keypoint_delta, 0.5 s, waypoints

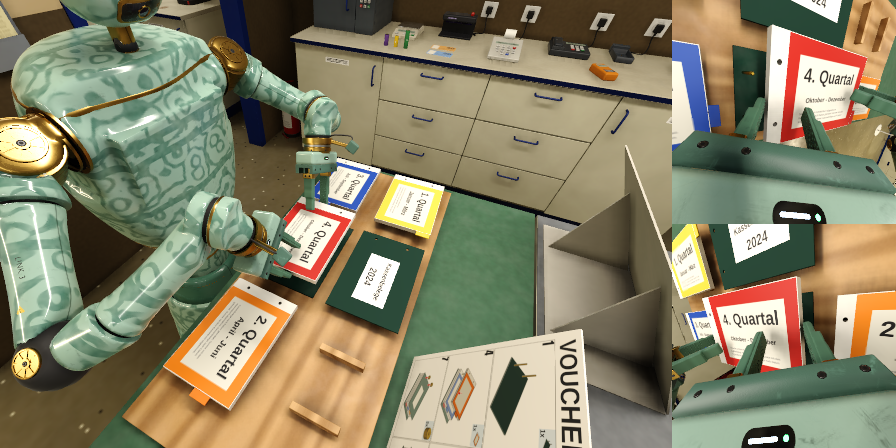R -88 502 388, 42 85 32, -27 45 -85, 52. L -38 500 558, 0 85 -53, -49 -46 -74, 52. Base. Camera 609, 1 72 70, 100 -2 0

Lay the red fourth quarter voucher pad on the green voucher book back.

R495505530498497503503496512 L492504525499500500495498492 B500500500
